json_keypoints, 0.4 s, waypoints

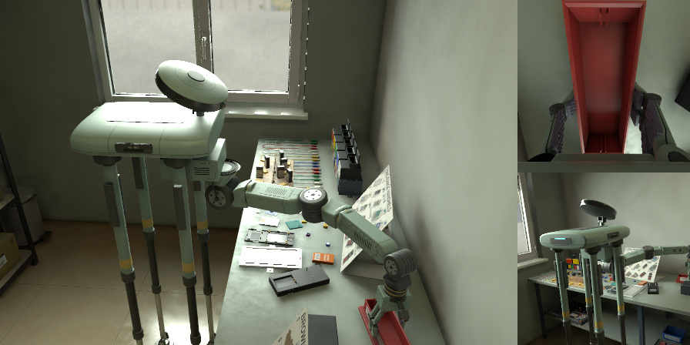R 778 -426 817, -1 1 -100, -99 -16 1, 73. Base. Camera 454 -1364 1809, -6 89 -46, 100 7 0
{"arm": {"points": [779.7, -426.7, 937.0, 824.4, -418.4, 816.5, 732.4, -433.1, 817.4]}, "base": [0.0, 0.0, 0.000]}

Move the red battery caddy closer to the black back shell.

{"arm": {"points": [747.4, -415.8, 1040.0, 788.4, -410.4, 919.9, 705.9, -422.8, 920.1]}, "base": [-0.1, 0.0, 0.000]}
